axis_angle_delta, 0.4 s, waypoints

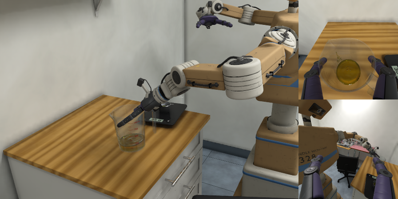R 349 -57 363, -53 85 -7, 85 53 3, 126, tips 0 -74 146, 0 74 147. L 465 494 126, 78 9 -62, 11 -99 -1, 109, tips 0 61 147, 0 -65 148. Camera -119 1306 612, 48 -78 -39, -86 -50 -5

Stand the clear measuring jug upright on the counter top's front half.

right position: 0.0 0.0 0.0; rotation: 0.89 -0.46 0.02 0.1
left position: -0.1 -0.1 -0.4; rotation: -0.12 0.23 -0.97 0.3; gripper: 9.4; thumb: 0.0 -3.9 -0.2; index: 0.0 5.2 -0.1
